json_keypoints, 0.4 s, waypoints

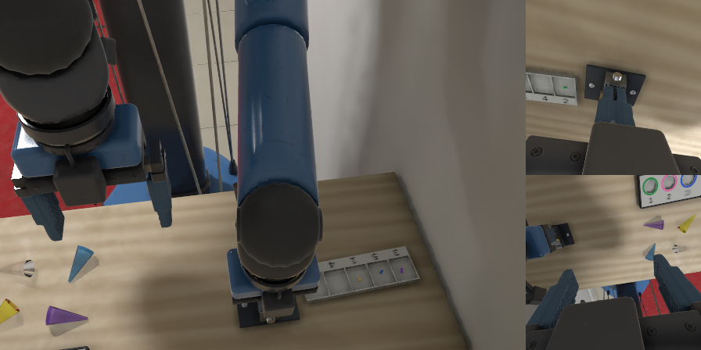R 533 -6 1034, 0 0 -100, 0 -100 0, 94. L 550 150 847, -18 0 -98, 1 -100 0, 2. Camera 842 97 1445, -63 10 -77, 15 99 0
{"right": {"points": [533.4, -5.7, 1154.2, 533.2, 51.4, 1034.3, 533.1, -62.6, 1034.2]}, "left": {"points": [570.9, 150.5, 964.8, 549.8, 139.3, 846.7, 549.6, 161.6, 846.7]}}

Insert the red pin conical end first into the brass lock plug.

{"right": {"points": [533.4, -5.7, 1154.2, 533.3, 51.4, 1034.2, 533.2, -62.6, 1034.2]}, "left": {"points": [570.7, 150.1, 961.2, 549.5, 138.0, 843.1, 549.4, 162.0, 843.1]}}
